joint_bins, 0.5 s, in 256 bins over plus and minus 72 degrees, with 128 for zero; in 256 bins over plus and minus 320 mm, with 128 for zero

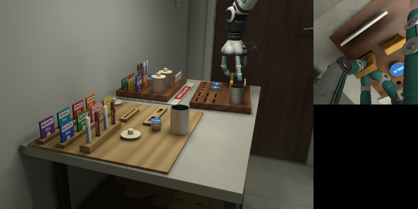R joints 50 54 78 -1 49 -55, 460 -490 879, -2 0 -100, 99 10 -2, 11, tips 0 -12 147, 98 -32 141, 9 11 146, -8 11 147, -89 -29 145. Torso joints 731. Base. Camera 329 819 1174, 33 -89 -33, -94 -35 1

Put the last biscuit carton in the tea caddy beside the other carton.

128 130 128 126 126 129 0 128 128 128 128 128 128 128 128 128 128 128 128 128 128 128 128 128 128 128
